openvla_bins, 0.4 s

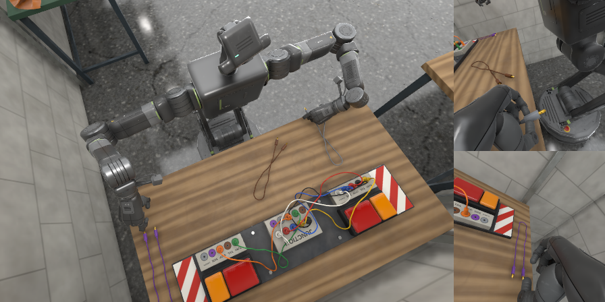R -275 217 717, 4 31 95, 1 95 -31, 15, tips 17 26 107, 17 68 108, 6 43 74, -10 40 66, -22 39 59. L 400 -181 1015, -17 -2 98, 85 -51 14, 1, tips 18 -36 104, 18 -59 106, 7 -46 61, -10 -44 54, -22 -43 49. Base. Camera 1781, -4 -31 -95

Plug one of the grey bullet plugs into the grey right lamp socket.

128 128 128 128 128 128 39 128 128 128 128 128 128 128 128 128 128 128 128 128 128 128 111 150 65 98 142 110 0 128 125 127 129 131 128 128 128 129 128 128 129 128 129 129 128 128 128
